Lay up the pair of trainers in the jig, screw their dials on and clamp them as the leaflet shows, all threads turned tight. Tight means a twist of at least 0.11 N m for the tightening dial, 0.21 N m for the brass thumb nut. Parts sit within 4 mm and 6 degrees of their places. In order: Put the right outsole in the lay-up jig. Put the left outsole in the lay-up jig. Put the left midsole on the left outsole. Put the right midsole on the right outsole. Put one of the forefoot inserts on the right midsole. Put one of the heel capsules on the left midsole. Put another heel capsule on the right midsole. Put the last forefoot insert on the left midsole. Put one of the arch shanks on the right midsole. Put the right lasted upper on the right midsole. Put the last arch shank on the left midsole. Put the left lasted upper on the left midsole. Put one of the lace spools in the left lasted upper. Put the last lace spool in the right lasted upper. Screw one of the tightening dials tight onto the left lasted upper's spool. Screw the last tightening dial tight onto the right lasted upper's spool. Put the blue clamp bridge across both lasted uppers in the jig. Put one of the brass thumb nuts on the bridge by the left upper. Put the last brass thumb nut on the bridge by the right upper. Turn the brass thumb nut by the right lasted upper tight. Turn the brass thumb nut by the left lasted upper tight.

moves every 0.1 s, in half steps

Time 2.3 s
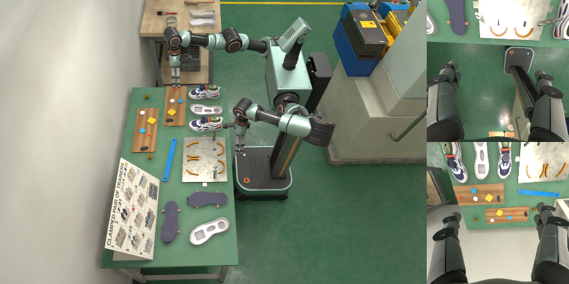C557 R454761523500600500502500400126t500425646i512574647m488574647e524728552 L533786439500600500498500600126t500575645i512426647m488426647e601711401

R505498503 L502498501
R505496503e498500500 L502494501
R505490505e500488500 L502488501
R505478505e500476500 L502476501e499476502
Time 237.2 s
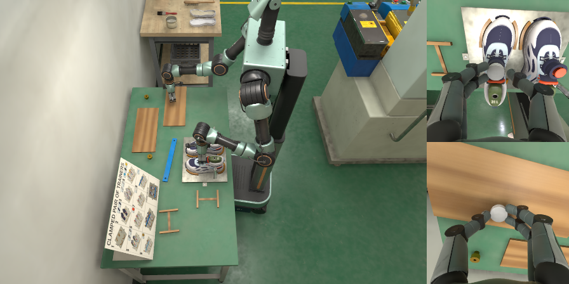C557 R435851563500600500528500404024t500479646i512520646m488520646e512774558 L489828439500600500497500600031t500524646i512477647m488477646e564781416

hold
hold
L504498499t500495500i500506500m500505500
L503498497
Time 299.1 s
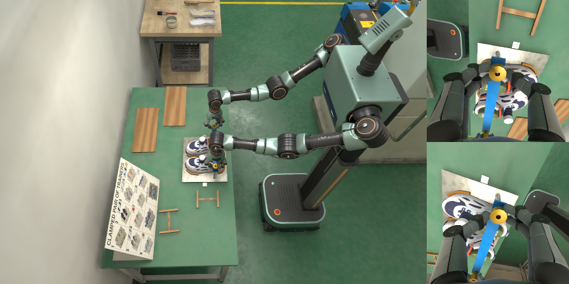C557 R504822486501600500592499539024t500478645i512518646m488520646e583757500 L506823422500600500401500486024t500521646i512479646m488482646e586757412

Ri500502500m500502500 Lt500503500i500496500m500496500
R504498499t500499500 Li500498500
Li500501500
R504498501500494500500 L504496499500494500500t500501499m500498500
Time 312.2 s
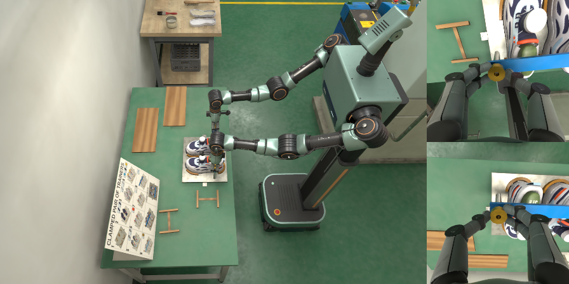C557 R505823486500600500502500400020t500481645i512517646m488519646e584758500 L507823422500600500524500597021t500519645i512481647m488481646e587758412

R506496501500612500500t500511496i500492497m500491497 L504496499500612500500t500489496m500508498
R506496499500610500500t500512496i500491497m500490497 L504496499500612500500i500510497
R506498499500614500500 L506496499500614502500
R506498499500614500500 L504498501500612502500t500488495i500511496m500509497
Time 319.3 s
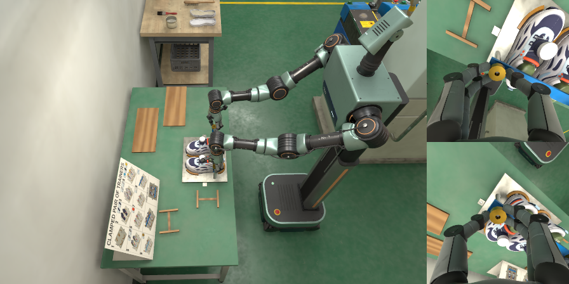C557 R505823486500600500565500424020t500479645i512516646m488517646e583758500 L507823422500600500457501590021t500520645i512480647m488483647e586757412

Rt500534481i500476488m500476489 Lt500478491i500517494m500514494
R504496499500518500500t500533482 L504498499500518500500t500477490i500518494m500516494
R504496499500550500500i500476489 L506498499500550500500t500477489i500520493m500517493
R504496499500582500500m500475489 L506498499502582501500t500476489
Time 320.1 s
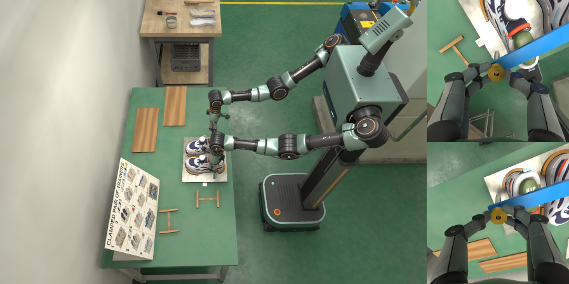C557 R505823486500600500474500403018t500481645i512515646m488518646e584758500 L507823422500600500550500587018t500517645i512480646m488484646e586758412

R506496501500620500500 L504498499500620500500t500469482i500526488m500523489
R506496501500622500500 L504496501500620500500
R504496501500624500500 L504496501500622500500i500526489
R504496501502622500500 L504496501500622500500t500470483m500524489
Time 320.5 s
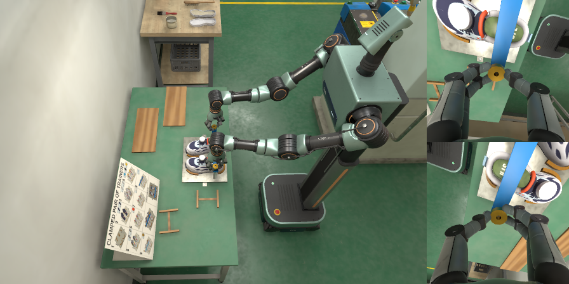C557 R505823485500600500405500468018t500482645i512515646m488518646e584759500 L507823421500600500600500507018t500517645i512481646m488484646e587758412

R506496501500620500500 L504496501500620500500
R506496501500620500500 L504496501502622500500
R506496501500622500500 L504496501502622500500
R506496501500622500500t500530484m500473488 L505496503500622500500
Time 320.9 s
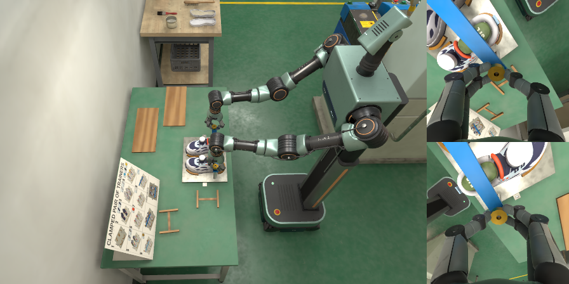C557 R505823485500600500414500551018t500482645i512516646m488518646e584759499 L507823421500600500570500429018t500517645i512481646m488484646e587758412

R506496501500622500500 L507496502500622500500
R506496501500622498500 L507496502500624500500
R508496500500622498500 L507496502500622500500
R508496500500622500500 L507496504500622500500
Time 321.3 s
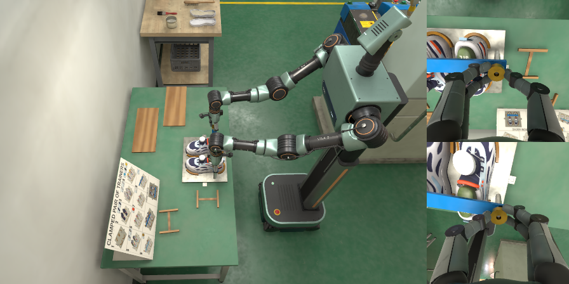C557 R504823485500600500485500599018t500482645i512516646m488518646e584758500 L506823421500600500490500401018t500517645i512481646m488484646e586758412

R508496500500622500500 L507496504500620500500
R508496500500612500500 L509496502500612500500
R508496500500594500500 L509496502500596500500
R508496498500574500500 L509496502500576500500
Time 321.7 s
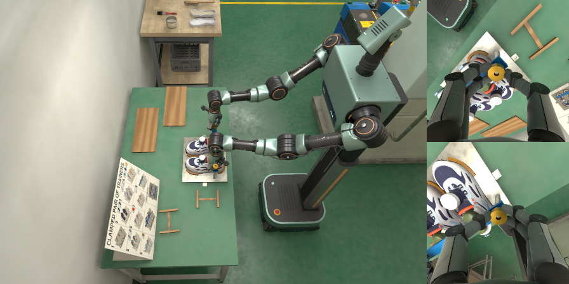C557 R504823486500600500555499584017t500482645i512514646m488519646e583758500 L506823422500600500425500433017t500517645i512481646m488485646e586757412

R510496498500556500500 L509496502500556500500
R509496496498538500500i500480490m500472487 L510496500500538500500
R509496496500518500500 L510496500500520500500
R509496496500506500500 Lm500521490
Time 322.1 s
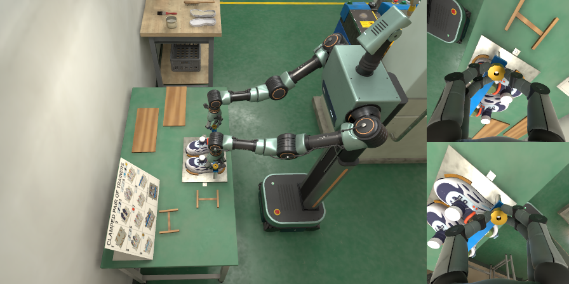C557 R504823486500600500572499570017t500482645i512513646m488519646e583758500 L506823422500600500413500451017t500518645i512481646m488486646e586757412

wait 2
Rt500516494i500490496m500485495 Lt500483493i500514495m500511496
Rt500501500i500499500m500499500 Lt500501500i500501500m500501500
Rt500499500i500501500m500501500 Lt500501500i500499500m500499500
Rt500497500i500503500m500502500 Lt500502500i500497500m500497500
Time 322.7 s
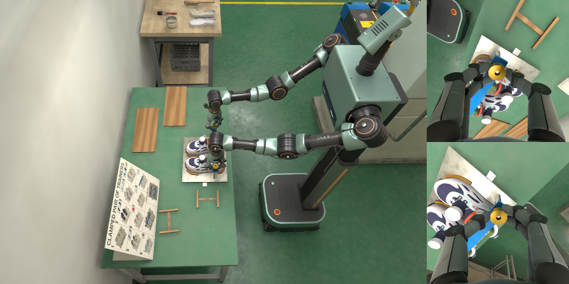C557 R504823486500600500572500569021t500480645i512515646m488520647e583758500 L506823422500600500413500452021t500521646i512480647m488485646e586757412

Rt500497499i500503499m500503499 Lt500502499i500496500m500496500
Rt500493500i500511500m500507500 Lt500506499i500492500m500489500
Rt500483500i500522500m500515500 Lt500516499i500485500m500479500
Rt500477500i500533499m500522500 Lt500525499i500478500m500473500
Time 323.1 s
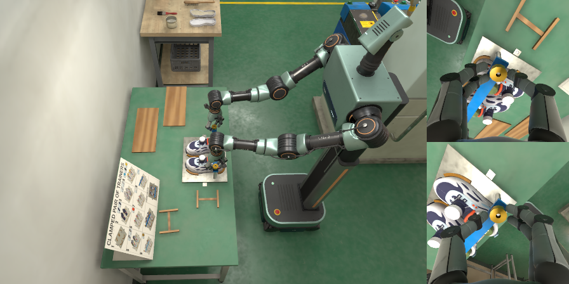C557 R505823485500600500573500569037t500472645i512525646m488527647e583758500 L507823422500600500412501452038t500528645i512473647m488475646e586757412

Rt500482500i500523500m500519500 Lt500520500
Ri500511500 Lt500511500m500488500
Lt500503501m500496500
Ri500499500
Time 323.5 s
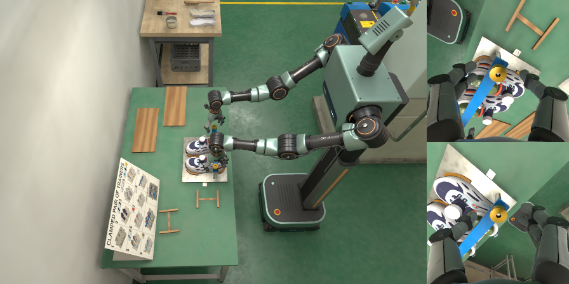C557 R505823485500600500572500569074t500454645i512547646m488545647e583758500 L507823422500600500412501452075t500547645i512455647m488455646e586757412

Rt500499500i500499500
hold
R504482501 L504482499
R504456501 L504456499
R511434510 L512434489
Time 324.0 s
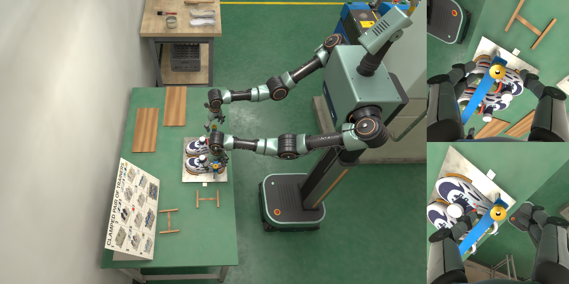C557 R505820485500600500572500569075t500454645i512546646m488545647e584758499 L506820422500600500412500452075t500547646i512455647m488455646e586757412

R522422530 L524424472
R536432557 L541432447
R550450579 L554450425
R553468582 L557468420
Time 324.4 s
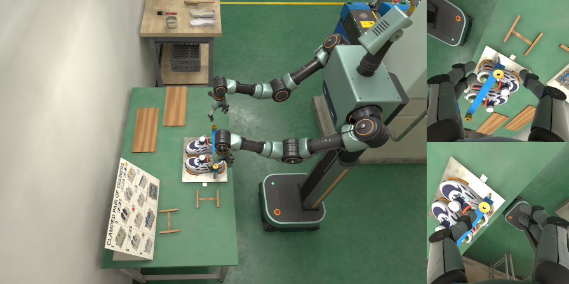C557 R509807494500600500572500569075t500454645i512546646m488545647e589765504 L512807414500600500412500452075t500547646i512455647m488455646e592765409

R543478566 L546478435
R527486545 L531486458
L514494480
R503498505
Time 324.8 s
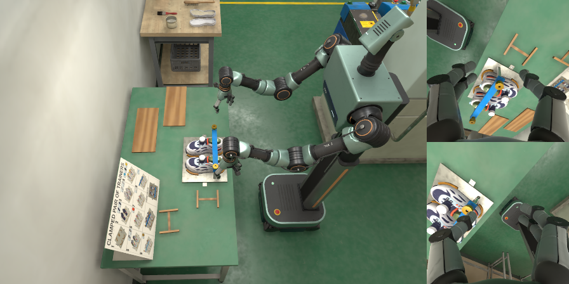C557 R517803506500600500572500569075t500454645i512546646m488545647e593769510 L520803402500600500412500452075t500547646i512455647m488455646e596769403

hold
hold
hold
hold
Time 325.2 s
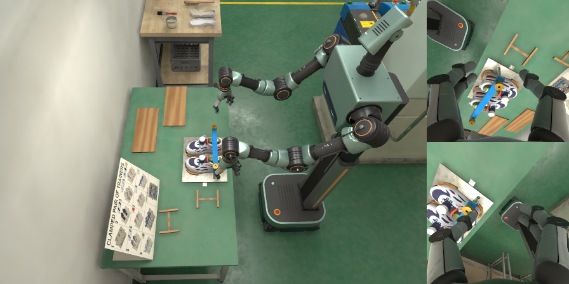C557 R517803506500600500572500569075t500454645i512546646m488545647e593769510 L520803402500600500412500452075t500547646i512455647m488455646e596769403

hold
hold
hold
hold
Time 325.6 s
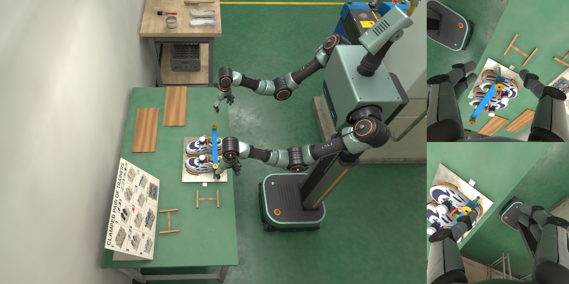C557 R517803506500600500572500569075t500454645i512546646m488545647e593769510 L520803402500600500412500452075t500547646i512455647m488455646e596769403

hold
hold
hold
hold
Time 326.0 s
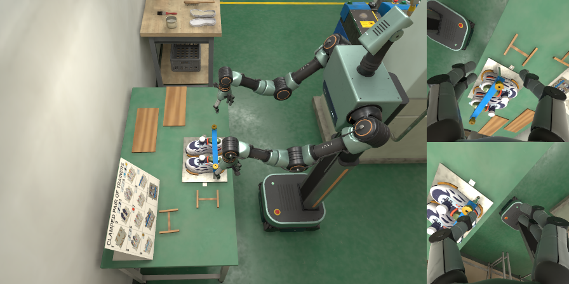C557 R517803506500600500572500569075t500454645i512546646m488545647e593769510 L520803402500600500412500452075t500547646i512455647m488455646e596769403

done
